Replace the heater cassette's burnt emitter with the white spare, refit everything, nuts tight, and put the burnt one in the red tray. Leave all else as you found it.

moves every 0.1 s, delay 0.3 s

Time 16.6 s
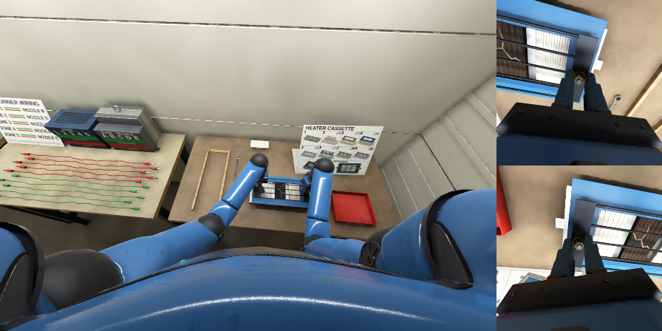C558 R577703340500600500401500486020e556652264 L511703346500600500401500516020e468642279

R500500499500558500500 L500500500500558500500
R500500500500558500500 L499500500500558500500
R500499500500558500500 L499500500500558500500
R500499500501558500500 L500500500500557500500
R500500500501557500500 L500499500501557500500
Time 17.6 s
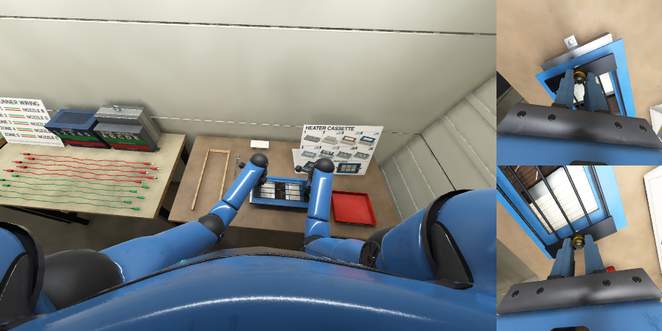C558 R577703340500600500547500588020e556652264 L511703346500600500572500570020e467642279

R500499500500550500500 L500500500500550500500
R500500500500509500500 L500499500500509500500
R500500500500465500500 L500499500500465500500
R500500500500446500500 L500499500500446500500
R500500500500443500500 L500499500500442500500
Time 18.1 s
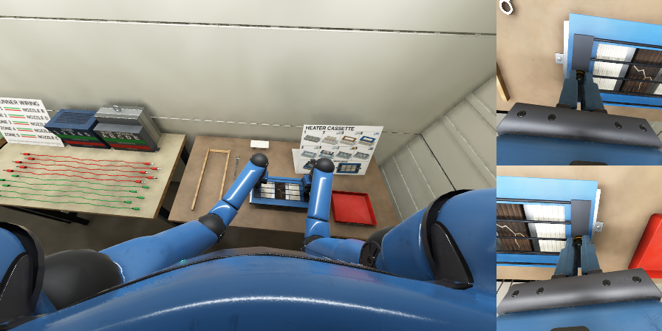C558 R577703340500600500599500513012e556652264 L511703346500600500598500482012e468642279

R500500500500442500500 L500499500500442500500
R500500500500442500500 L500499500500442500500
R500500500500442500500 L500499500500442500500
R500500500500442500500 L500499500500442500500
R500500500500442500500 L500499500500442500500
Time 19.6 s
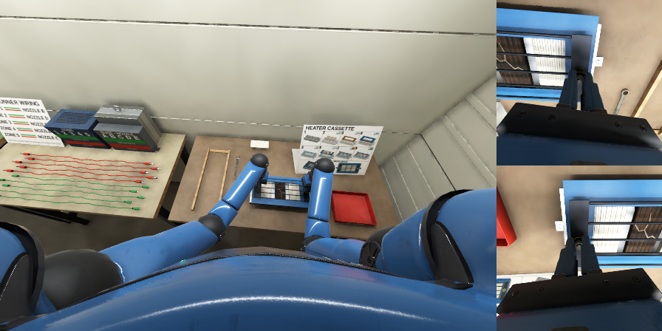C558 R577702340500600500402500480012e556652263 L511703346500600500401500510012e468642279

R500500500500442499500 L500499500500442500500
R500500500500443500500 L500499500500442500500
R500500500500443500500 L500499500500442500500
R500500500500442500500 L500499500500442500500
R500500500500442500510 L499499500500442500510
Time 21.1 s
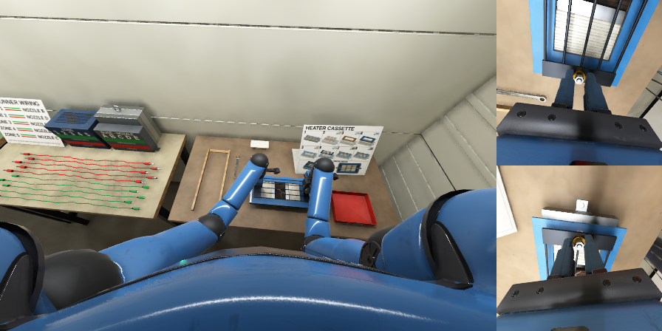C558 R577702340500600500511500401020e556652264 L511702346500600500481500402020e468642279

R500499500500558500500 L500499500500558500500
R500500500500558500500 L500499500500558500500
R500500500500558500500 L500500499500558500500
R500500500500558500500 L500500499500557500500
R500500500500558500500 L500500500500557500500
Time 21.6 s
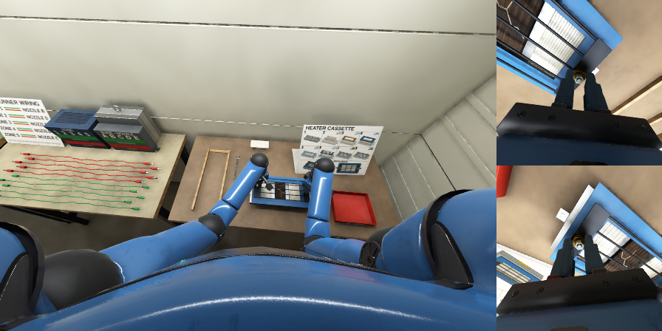C558 R577702340500600500416500445020e556652264 L511702346500600500404500473020e468642279

R500499499500557500500 L500500500500558500500
R500499500500557500500 L500500500500558500500
R500500500500558500500 L500500500500557500500
R499500500500558500500 L500499500500558500500
R499500500500557500500 L500499500500558500500
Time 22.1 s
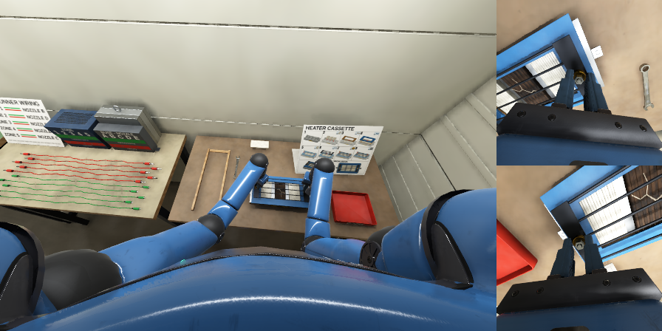C558 R577702340500600500413500549020e556652263 L511702346500600500432500573020e468642279

R500500500500558500500 L500500500500558500500
R500499500500558500500 L500500500500558500500
R500499499500557500500 L500499500501557500500
R500500500500557500500 L500499499501557500500
R500500500500558500500 L500500499500558500500
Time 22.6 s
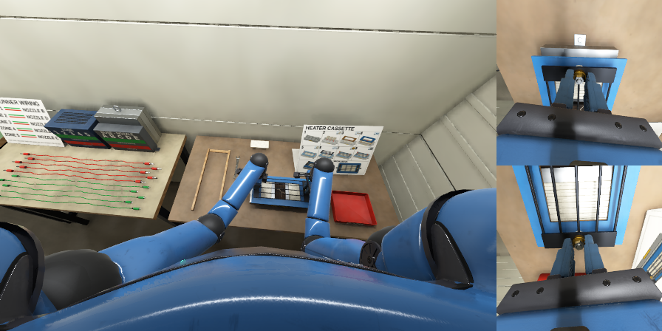C558 R577702340500600500505500600020e556652264 L511702346500600500535500594020e468642279

R500499500501558499486 L500500500500558500486
R500499500501558499500 L500500500500558500500
R500500499500554500500 L500500500500553500500
R500500499500533500500 L500500500500533500500
R500500499500511500500
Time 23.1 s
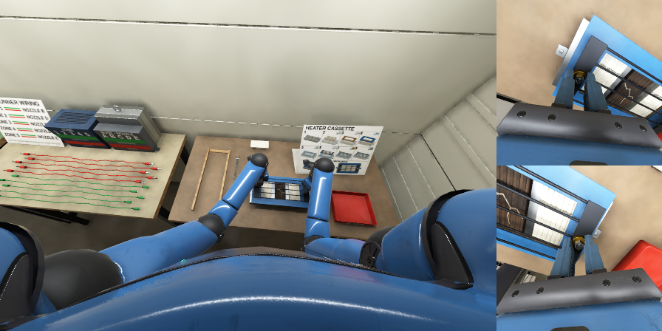C558 R577702340501600500591499541018e556652264 L511702346500600500599500511020e468642279

L499499500500502500500
hold
hold
hold
R500500499500476500500 L500499500500475500500
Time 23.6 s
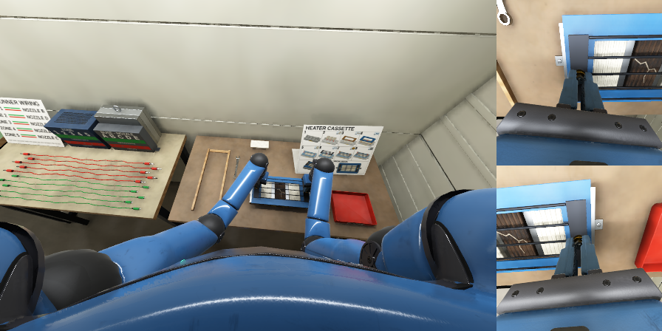C558 R577702340500600500600500501012e556652263 L511702346500600500596500471012e468642279

R500500499500451500500 L500499500500451500500
R500500499500443500500 L500499500500443500500
R500500499499443500500 L500499500500442500500
R500500499499442500500 L500499500500442501500
R500500500500442500500 L500499500500442501500
R500500500500443500500 L500499500500443500500
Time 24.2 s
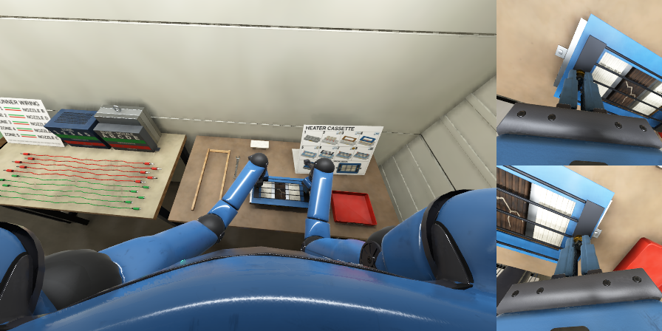C558 R577702340500600500583499556012e556652263 L511702346500600500596500529012e468642279

R500500500500442500500 L500499500500443500500
R500500500500442500500 L500499500500442500500
R500500500500442500500 L500499500500442500500
R500500500499442500500 L500499500500442500500
R500500500499443500500 L500499500500442500500
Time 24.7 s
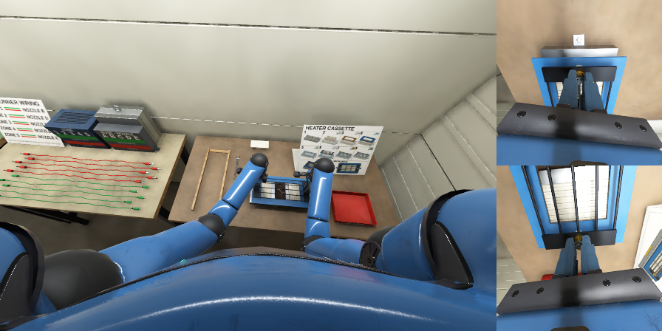C558 R577702340500600500488500599012e556652263 L511702346500600500518500598012e468642279

R500500500500442500500 L500499500500442500500
R500500500500442500500 L500499500500443500500
R500500500500442500500 L500499500500442500500
R500500500500443500500 L500499500500442500500
R500500500500443500500 L500499500500442500500
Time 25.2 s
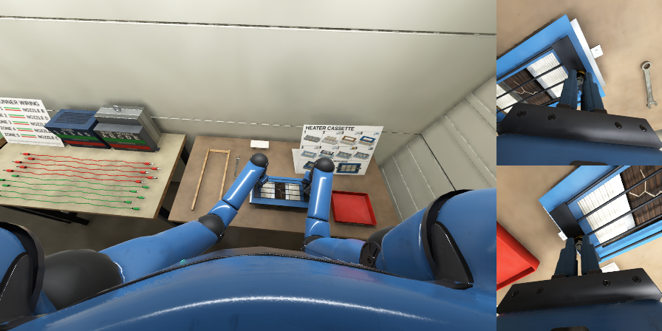C558 R577702340500600500406500534012e556652264 L511702346500600500420500560012e468642279

R500500500500442500500 L500499500500443500500
R500500500500442500500 L500499500500443500500
R500500500500442500500 L499499500500442500500
R500500500500442500500 L499499500500442500500
R500500500500442500500 L499499500500442500500
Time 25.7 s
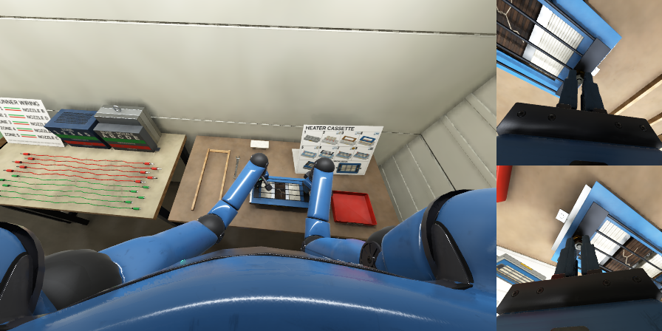C558 R577702340500600500427500432012e556652264 L511702346500600500410500457012e468642279

R500500500500443500500 L499499500500442500500
R500500500500443500510 L499499500500442500510
R500500500500442500508 L499499500500443500508
R500500500500450500500 L499500500500451500500
R500500500500491500500 L499500500500491501500
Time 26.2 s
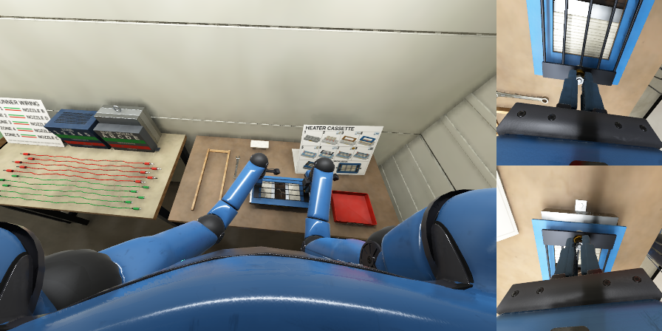C558 R577702340500600500528500404012e556652264 L511702346500600500498500400012e467642279

R500500500500535500500 L500500499500534501500
R500500500500554500500 L501499499500554500500
R500500499500557500500 L500500500500558500500
R500500499500558500500 L500500500500558500500
R500499500500558500500 L500500500500557500500
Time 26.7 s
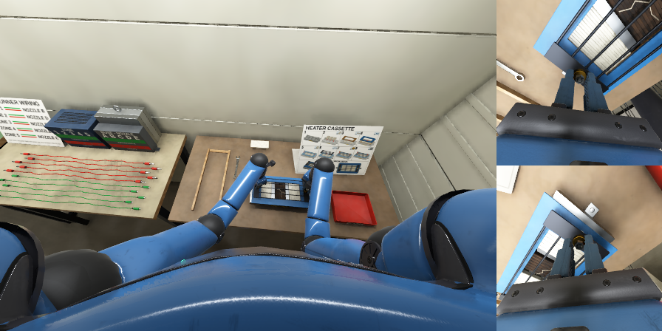C558 R577702340500600500561500421020e556652264 L511702346500600500535500406020e468642279

R500499500500558500500 L500499500500557500500
R500500500500558500500 L500500500500558500500
R500500500500557500500 L500500500500558500500
R500500500500557500500 L500500500500558500500
R500499500500558500500 L500499499500558500500
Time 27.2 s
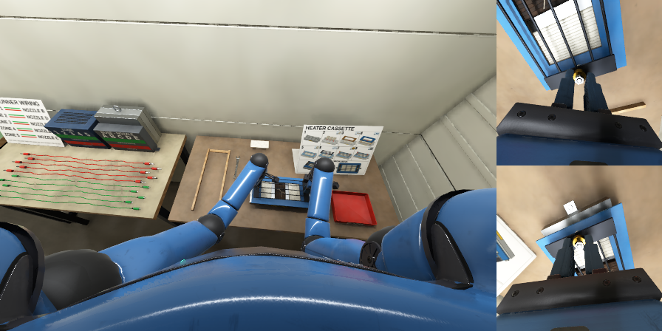C558 R577702340500600500457500410020e556652264 L511702346500600500433500426020e468642279

R500499500500558500500 L500499499500557500500
R500500500500558500500 L499500500500557501500
R499500500500558500500 L499500500500558501500
R499500500500557500500 L500500500500558500500
R500500499500557500500 L500500500500558500500
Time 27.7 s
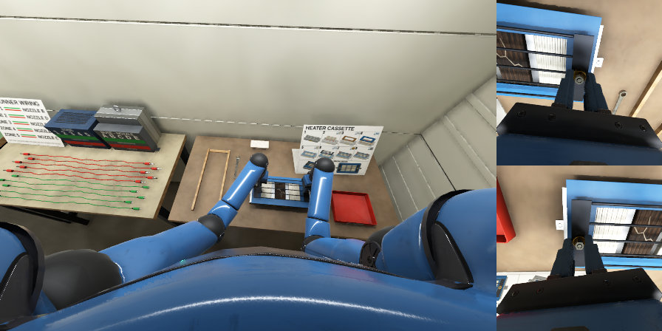C558 R577702340500600500400500497020e556652264 L511702346501600500404501527020e467642279

R500500499500558500500 L500500500500557500500
R500499500500558500500 L500499499500558500500
R500499500500557500500 L500499500500558500500
R500500500500557500500 L500500500500557500500
R500500500500558500500 L500500500500557500500
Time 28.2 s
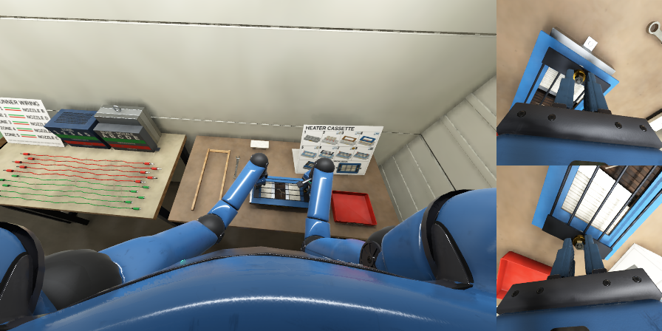C558 R577702340500600500452500588020e556652263 L511702346500600500480500598020e468642279

R500500500500558500500 L500500500500558500500
R500499500500558499500 L500500500500558500500
R500499500500558499486 L500499500500558500486
R500500500501557500500 L500499500500558500500
R500500500501549500500 L500500500500550500500
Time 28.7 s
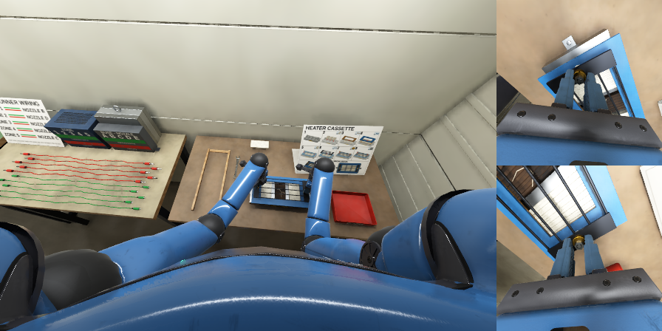C558 R577702340500600500557500582020e556652264 L511702346500600500579500562020e468642279

R500500499500509500500 L500500499500508500500
R500499500500466500500 L500500499500465500500
R500499500500446500500 L500500499500446500500
R500499500500442500500 L500500499500442500500
R500499500500442500500 L500500499500442500500
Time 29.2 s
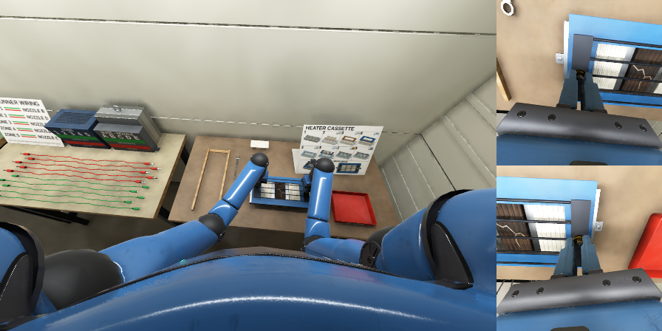C558 R577702340500600500598500519013e556652263 L511702346500600500599500488012e468642279

R500499500500442500500 L500500499500442500500
R500499500500442500500 L500500499500443500500
R500499500500443500500 L500500500500443500500
R500499500500443500500 L500500500500442500500
R500499500500442500500 L500500500500442500500
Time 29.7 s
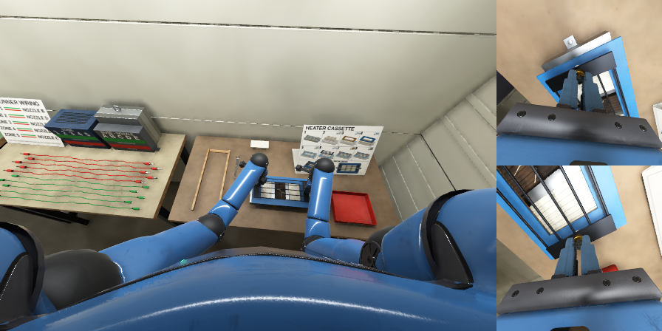C558 R577702340500600500531500595012e556652263 L511702346500600500558500582012e468642279

R500499500500442500500 L500500500500442500500
R500499500500442500500 L500500500500442500500
R500499500500443500500 L500500500500443500500
R500499499500443500500 L500500500500443500500
R500499499500442499500 L500500500500442500500
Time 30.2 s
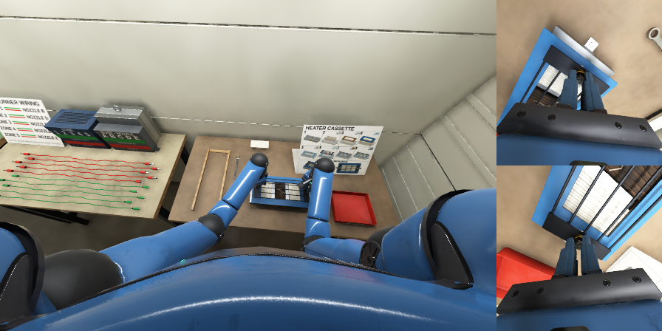C558 R577702340500600500429500571012e556652264 L511702346500600500453500588012e468642279

R500499499500442499500 L500500500500442500500
R500499500499442500500 L500500500500442500500
R500499500499442500500 L500499501500442500500
R500498500500443500500 L499499501500443500500
R500498500500443500500 L499499500501443500500
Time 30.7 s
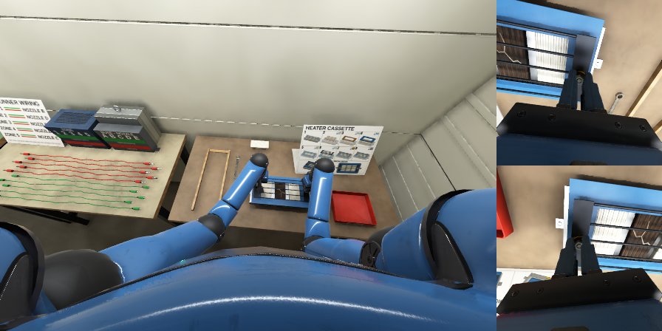C558 R577702340500600500405500469012e556652263 L511702346500600500400500499012e468642279

R500498500500442500500 L499498500501442500500
R500498499500442500500 L499498500500442500500
R500498499501443500500 L499498500500442500500
R500499500500442500500 L500499500500442500500
R500500500500442500500 L500499500500443500500
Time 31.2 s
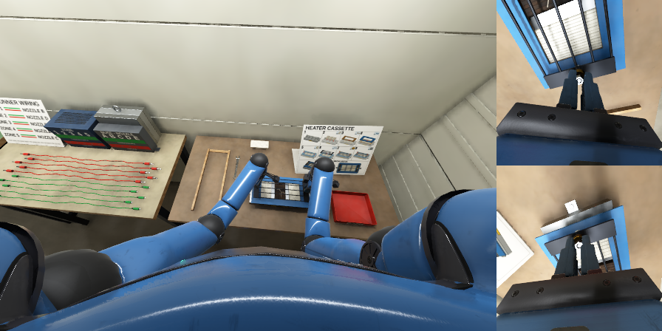C558 R576702340500600499485499401012e556652264 L511702346500600500456500410012e467642279

R500499500500446500500 L500499500500447500500
R500499499500467500500 L499499500500466500500
R500499500500489500500
hold
L500500499
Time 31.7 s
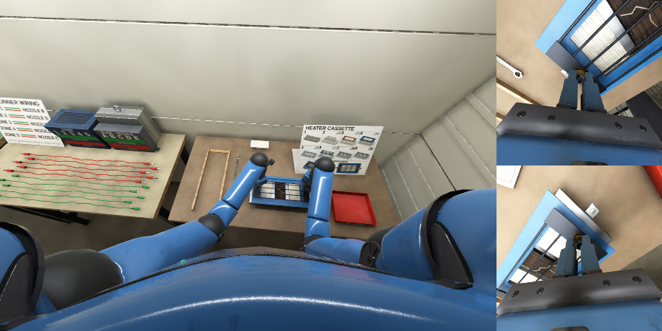C558 R577701340500600500580500439012e556652264 L511701346500600500557500418012e468642279

hold
hold
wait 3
R500494499 L499494499
R500489498500502500500 L499489498500502500500
R502491493500513500500 L496490493500512500500
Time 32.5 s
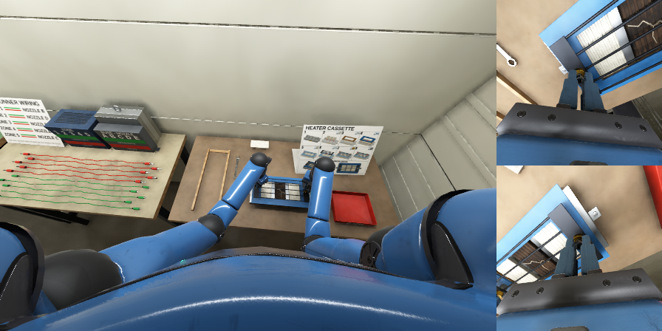C558 R577701340500600500585500447012e556652264 L511701346500600500566500424012e467642279

R504496486500526500500 L492495487500523500500
R507499478500536500500 L488500480500531500500
R509502472500541500500 L485502474500536500500
R511503469500544500500 L484503472500540500500
R511504468500547500500 L484504471500542501500
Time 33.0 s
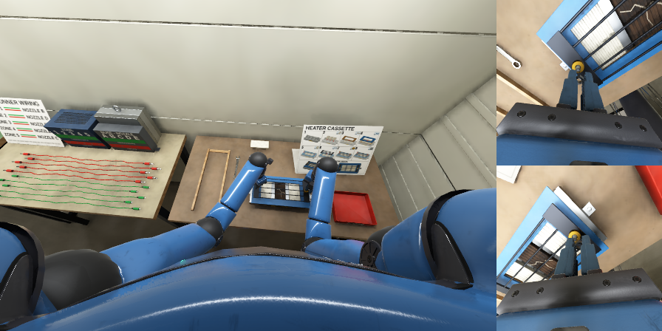C558 R578698337500600500573500431012e555652261 L509698343500600500551500414012e466644276

R511505468500550500500 L484506471500544501500
R511507470499552499500 L484508472499546500500
R510512472499552499500 L485512474499546500500
R509518475500552500500 L486518477500546500500
R507524480500551500500 L489524483500545500500
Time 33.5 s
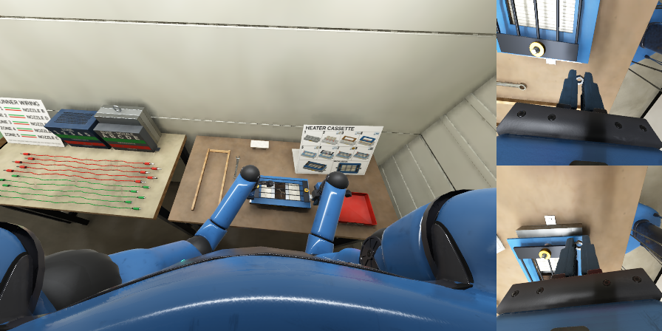C558 R583700321500600501495501400012e551653248 L500700328500600501477501403012e457650262

R505528486500549500500 L493528488500543500500
R503530493500545500500 L496530493500541500500
R501529497500542500500 L499529497500538500500
R500524499500538500500 L500524500500534500500
R500518500500532500500 L500518500500528500500
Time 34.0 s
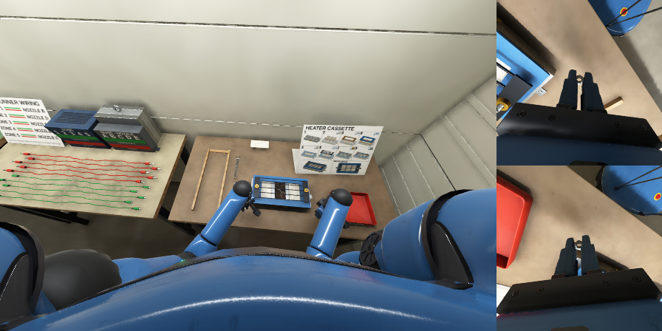C558 R588711309500600500414500449012e546652241 L494711318500600500411500454012e450652251

R500512500500519500500 L500513500501517500500
R500508500500506500516 L500508500501506500516
hold
hold
R499500500500500500500
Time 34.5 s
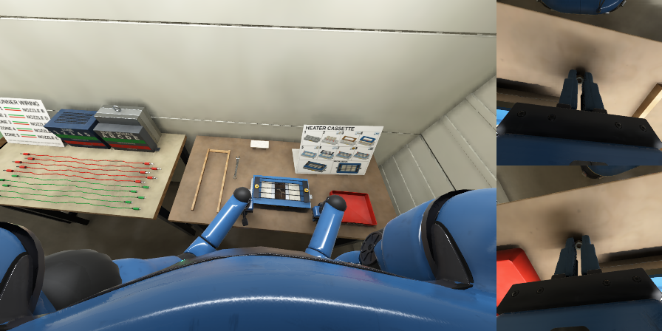C558 R588723307500600500400500509012e546652241 L493723316500600500400500509012e450652250

hold
L500500499
hold
hold
hold
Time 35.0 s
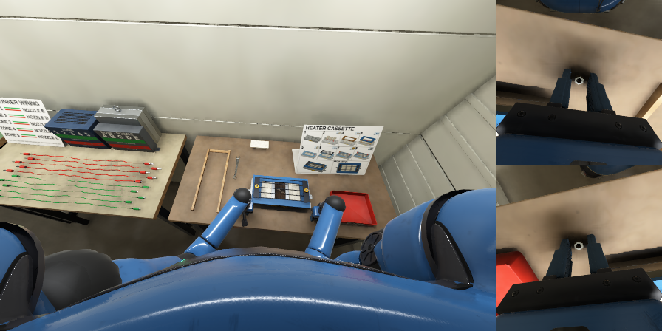C558 R588724308500600500400500510028e546652241 L493724317500600500400500510028e450652251

R500489499 L500489500
R500477500 L500477501
R499466504 L501466503
R497460508500500500506 L504460507500500500506
R494461518 L510461517
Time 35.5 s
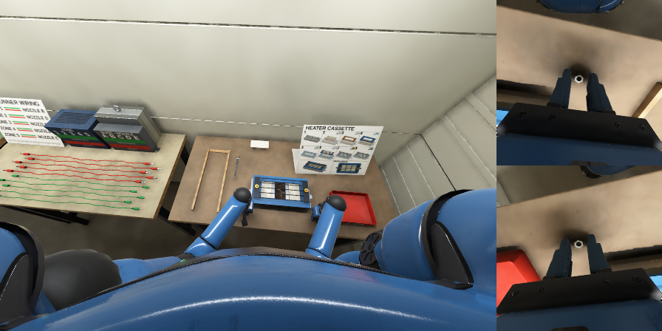C558 R588720307500600500400500510028e546652240 L493720316500600500400500510028e449652250

R491468528 L515468526
R488478537 L520478534
R486487543 L523487539
R485492544 L523491541
R485494542500500500500 L522493539
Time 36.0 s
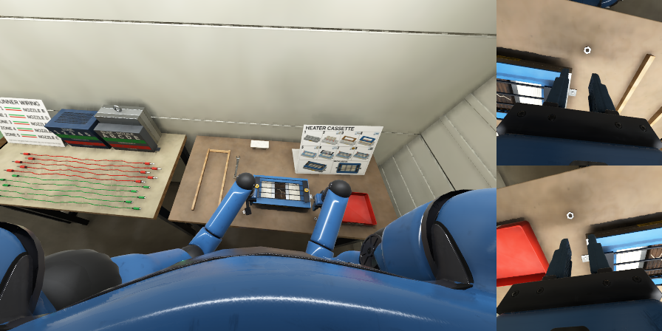C558 R585701317500600500400500510034e549653245 L499701326500600501400500510034e454651257

R488499533 L518499530
R491506523 L512506521
R496515511 L506515510
R499520503 L502520502
R500513499 L500514499
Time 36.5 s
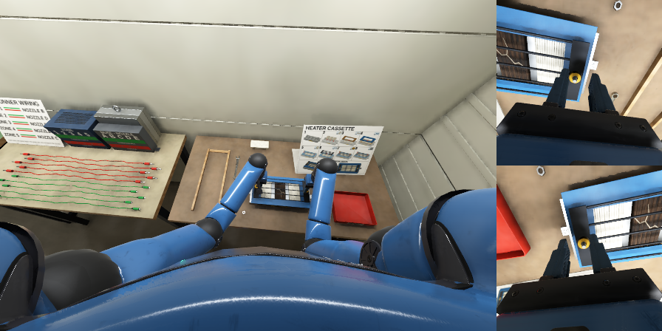C558 R577699338501600499400501510034e555652261 L510699344500600500400500510034e466644276

hold
hold
R500500500500500500476 L500500499500500500476
hold
hold
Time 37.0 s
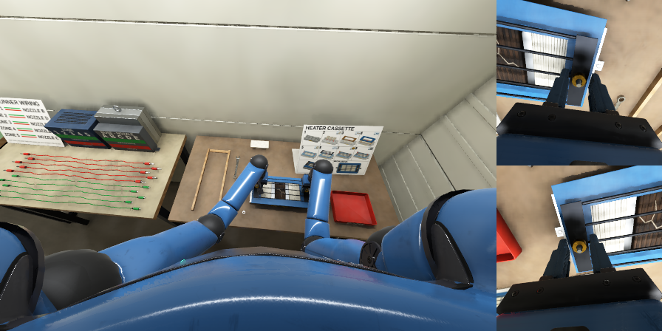C558 R577705340500600500400500510034e556652263 L511705346500600500400500510034e468642279

L500499500
hold
hold
hold
hold
R500493500 L500493500
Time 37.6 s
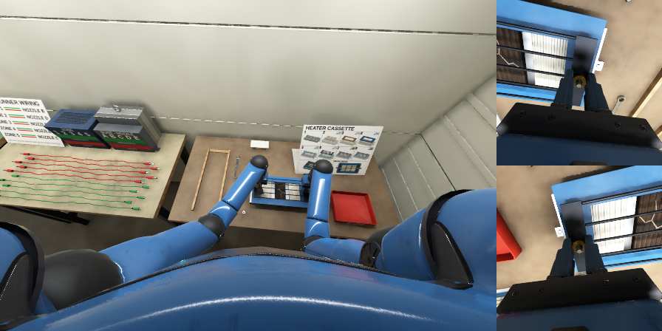C558 R577705340500600500400500510021e556652263 L511705346500600500400500510021e468642279

R500486500 L500486500
R500483500 L500483500
R500483498 L499483498
R500489486 L498489486
R499497472 L496497472
R498502459 L494502460
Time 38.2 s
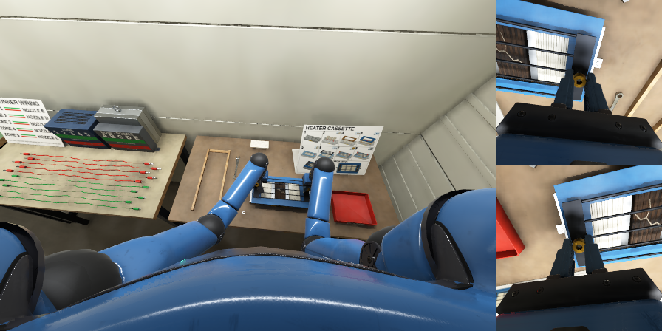C558 R577701340500600500400500510021e556652264 L511700346500600500400500510021e467642279

R498506452 L492506453
R498514452 L492514452
R498522456 L493522457
R499533469 L495534469
R500542482 L497542482
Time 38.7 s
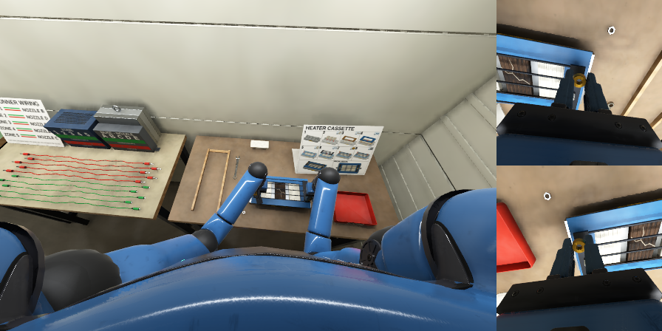C558 R576699324500600500400500510021e551653248 L508699330500600501400500510021e461648265

R500541492 L499541493
R500534498 L500533499
R500521500 L500521500
R500510500501500500513 L500510499500500500513
R500503499 L500503499
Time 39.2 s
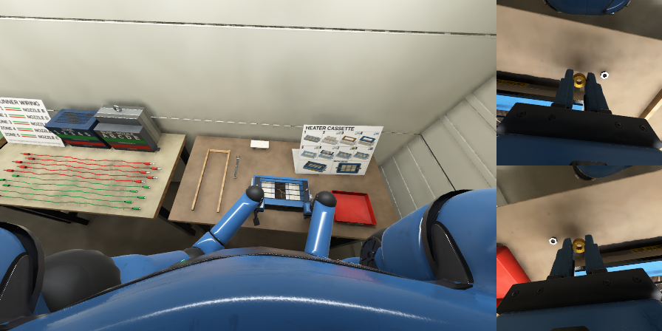C558 R576717309500600499400500510021e546651236 L506717316500600500400500510021e455652255

R500500499500500500500
hold
hold
hold
hold
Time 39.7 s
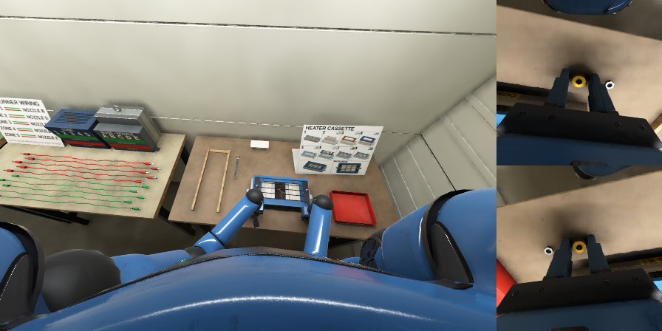C558 R576724309500600500400500509034e546651236 L506723315500600500400500510034e455651256

hold
hold
hold
R500489500 L500490500
R500478501500498500500 L500478501500502500500
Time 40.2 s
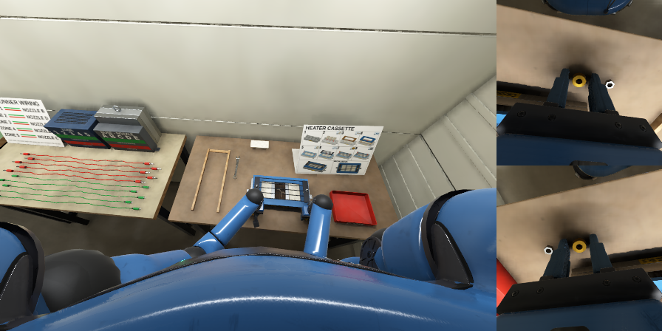C558 R576724309500600500400500509034e546651236 L506723315500600500400500510034e455651255

R499468502500486500500 L501467503500514500500
R498461506500472500540 L503461506500527500540
R496462517500463500540 L507462515500537500540
R494467527499457500540 L511467526500543500540
R493477537499453500540 L514477535500546500540
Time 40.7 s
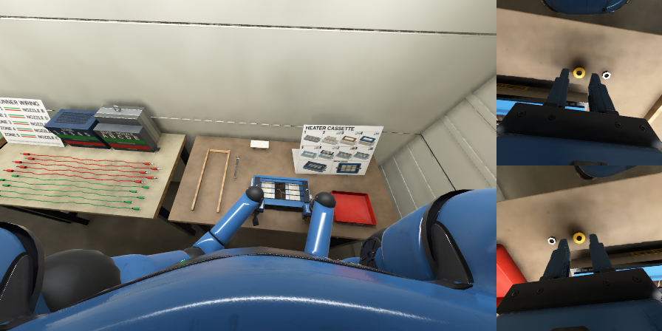C558 R576715309500600500400500501034e546651235 L506715316500600500402500519034e454652255

R492486543499452500528 L517486540500548501540
R491491544499453500500 L518491542500548501530
R490494542500456501500 L517493540500545500500
R492499534500460501500 L514499531500540500500
R494506523501467500500 L509506520500533500500
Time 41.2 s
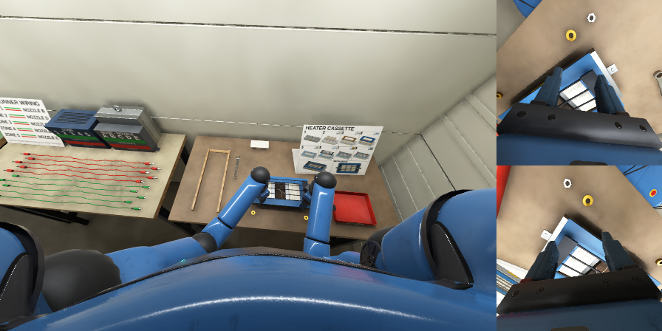C558 R572699325501600500431500427077e552653249 L512699331500600500446500584061e464647268

R497512511501481500500 L504512510501519500500
R499515502 L501515503501506499500
R500516499 L500516499
R500516499 L500515499
R500511500 L500511500
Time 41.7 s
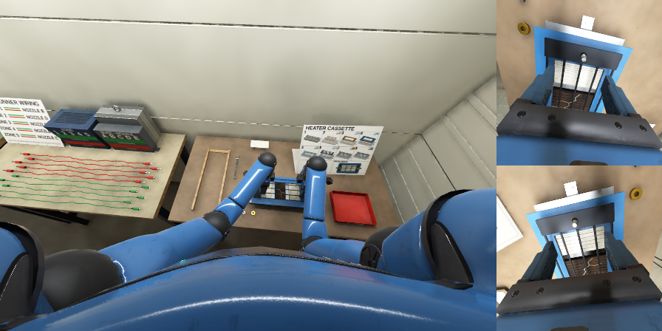C558 R569701341500600499490500401077e554652263 L519701345500600499509501600076e472640281

R500505500500500500473 L500506500500500500473
hold
hold
hold
R500500499
